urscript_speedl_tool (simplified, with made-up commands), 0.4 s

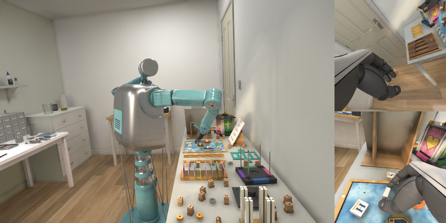R 188 482 1418, -44 86 26, 51 0 86, 20, tips 15 22 124, 15 71 125, 6 43 74. L -115 173 1865, 0 100 0, -94 0 -35, 20, tips 15 -29 124, 21 -64 125, 4 -64 125. Base. Camera 507, -1 17 99, 100 8 0

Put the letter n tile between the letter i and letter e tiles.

right: speedl(in_tool([0.002, 0.000, 0.000, -0.01, -0.62, 0.00]), a=5)
right: rq_move(200)
right: set_thumb([0.000, 0.000, 0.000])
right: set_index([0.000, 0.000, 0.000])
right: set_middle([0.000, 0.000, 0.000])
left: speedl(in_tool([0.000, 0.000, 0.000, 0.00, 0.00, 0.00]), a=5)
left: rq_move(202)
left: set_thumb([0.000, 0.000, 0.000])
left: set_index([0.000, 0.000, 0.000])
left: set_middle([0.000, 0.000, 0.000])
set_base([0.000, 0.000, 0.000])
